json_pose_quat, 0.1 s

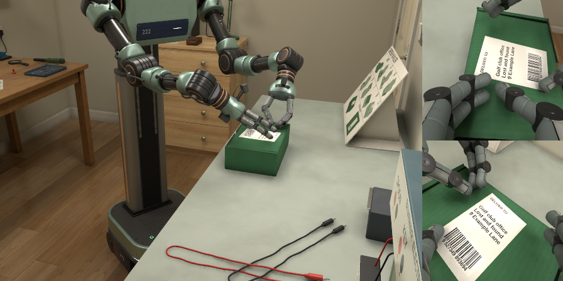R 704 -9 102, 30 71 -64, 95 -22 21, 121, tips 0 -68 147, 12 70 146, -12 70 146. L 690 73 100, 39 -60 -70, -79 -61 9, 5, tips 0 11 145, 12 -10 147, -12 -11 147. Base. Camera 1600 -841 601, -74 54 -41, 59 81 0
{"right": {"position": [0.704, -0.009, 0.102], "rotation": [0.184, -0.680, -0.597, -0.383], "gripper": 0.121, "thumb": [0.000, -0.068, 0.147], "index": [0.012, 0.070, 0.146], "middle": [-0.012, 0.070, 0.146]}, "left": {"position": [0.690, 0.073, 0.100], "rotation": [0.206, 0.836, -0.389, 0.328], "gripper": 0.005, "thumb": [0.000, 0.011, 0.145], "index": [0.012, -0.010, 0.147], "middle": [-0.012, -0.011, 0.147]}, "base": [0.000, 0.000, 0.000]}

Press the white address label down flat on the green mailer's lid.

{"right": {"position": [0.706, -0.008, 0.123], "rotation": [0.171, -0.666, -0.615, -0.386], "gripper": 0.110, "thumb": [0.000, -0.057, 0.149], "middle": [-0.012, 0.069, 0.146]}, "left": {"position": [0.690, 0.072, 0.105], "rotation": [0.203, 0.845, -0.373, 0.325], "gripper": 0.008, "middle": [-0.012, -0.017, 0.151]}}
